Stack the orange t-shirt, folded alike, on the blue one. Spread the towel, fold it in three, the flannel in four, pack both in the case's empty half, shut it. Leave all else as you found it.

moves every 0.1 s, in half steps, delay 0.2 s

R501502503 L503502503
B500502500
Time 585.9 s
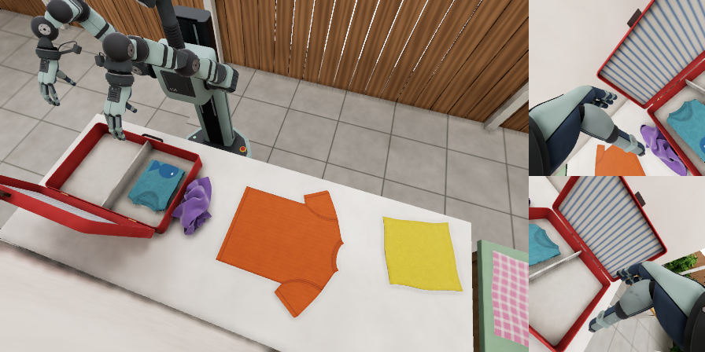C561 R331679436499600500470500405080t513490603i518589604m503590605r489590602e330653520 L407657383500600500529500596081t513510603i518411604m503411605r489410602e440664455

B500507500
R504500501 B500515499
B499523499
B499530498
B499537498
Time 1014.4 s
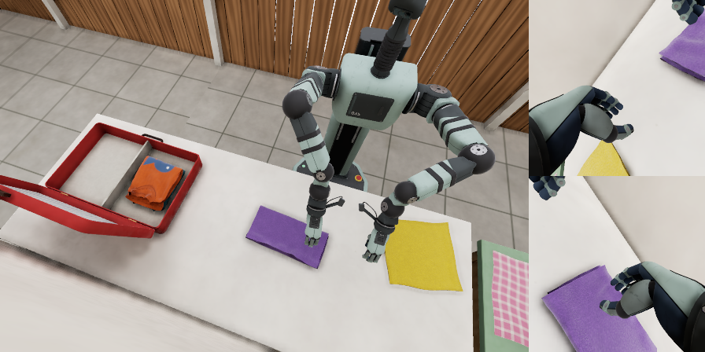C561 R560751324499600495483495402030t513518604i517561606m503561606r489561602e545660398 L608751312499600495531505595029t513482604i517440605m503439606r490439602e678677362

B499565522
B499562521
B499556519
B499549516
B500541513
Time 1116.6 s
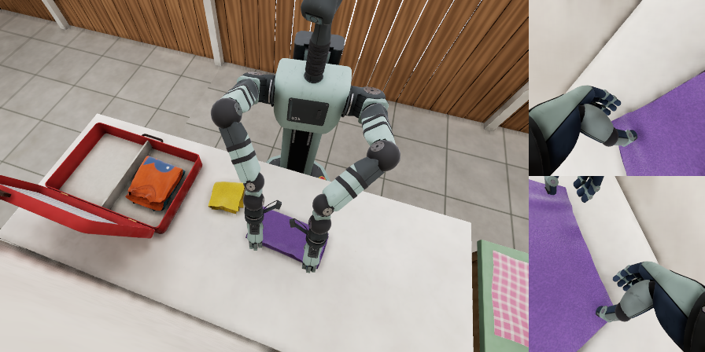C561 R501760330500598517497517402050t513508604i518571605m503571605r490571602e480660392 L545760310502598517515483597050t512492604i517429606m504430605r489429602e593673363

R501514503 L501514504500500500500
hold
hold
hold
R499508502 L501506503
R499514502 L501514503
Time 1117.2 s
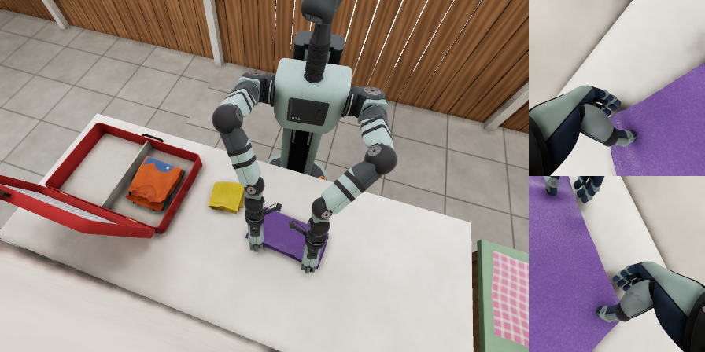C561 R501764330500599517497517402050t513508604i518571605m503571605r490571602e480662391 L545764310503598517515483597050t512492604i517429606m504430605r489429602e593675363

R501518503 L501518503e501516496
R501516503 L499518502
R501512503
hold
hold
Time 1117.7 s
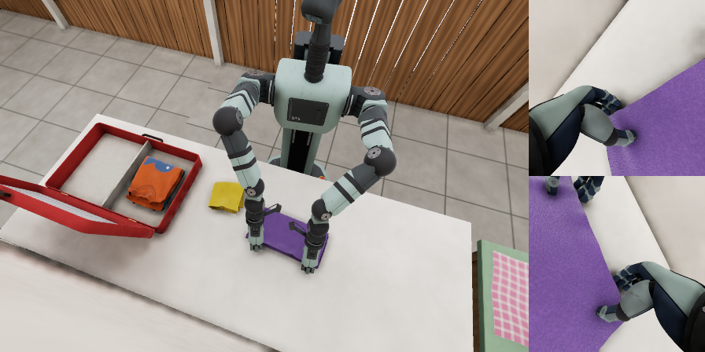C561 R501768330500599517497517402050t513508604i518571605m503571605r490571602e480665390 L545768310502598517515483597050t512492604i517429606m504430605r489429602e593678362

L501502503
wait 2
R499502502496500499500t500503500i500495500m500497500r500496500 L501502503496500501500t500495500i500502499m500503500r500504500
R499504504494500500500t500505500i500494500m500495500r500495500 L501504504493500502500t500494500i500504499m500505500r500505500
R500504506494500500500r500495500 L500502506i500505500r500505500
R502502507t500505500i500495500m500495500r500495500 L502502507t500495500i500505500m500505500r500505500
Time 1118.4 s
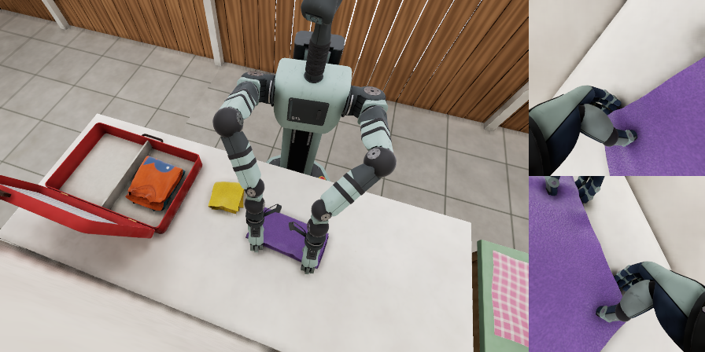C561 R501768330501599516497516401048t513508604i518568605m503570605r490570602e479665390 L545768311502599515516485598047t512491604i517430605m504431605r489431602e594678362

R500502506t500505500i500495500m500495500r500495500 L502502507t500496500i500505500m500505500r500505500
R499502508m500495500r500495500 L502502507t500496500i500505500m500505500r500505500
R501502509t500505500i500496500m500495500r500495500 L502500507t500496500i500504500m500505500r500505500
R501500509i500496500m500495500r500495500 L501500509498500499500i500504500m500505500r500505500
R501500509t500504500m500495500r500496500 L501500509t500496500i500504500m500505500r500504500
